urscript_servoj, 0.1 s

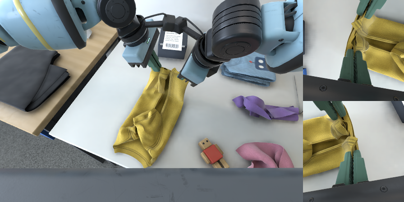R joints 126 38 -94 121 73 -73 23, 494 -93 918, 36 20 -91, 85 -47 23, 3. L joints 120 23 -87 96 92 -68 -39, 525 -16 920, 9 -41 -91, -92 32 -24, 3. Torso joints 365. Base. Head 0 58. Camera 197 0 1251, 52 0 -85, 0 -100 0
servoj([2.1950, 0.6678, -1.6452, 2.1138, 1.2778, -1.2757, 0.3986]) # right
rq_move(247) # right
servoj([2.0895, 0.4023, -1.5258, 1.6841, 1.6006, -1.1837, -0.6777]) # left
rq_move(249) # left
set_torso([0.365])
set_base([0.000, 0.000, 0.0000])
set_head([-0.0015, 1.0196])

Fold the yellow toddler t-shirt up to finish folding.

servoj([2.2054, 0.6478, -1.6317, 2.1726, 1.2776, -1.3107, 0.4727]) # right
rq_move(250) # right
servoj([2.0997, 0.4480, -1.5169, 1.7783, 1.5966, -1.1981, -0.6246]) # left
rq_move(251) # left
set_base([0.000, 0.000, -0.0002])
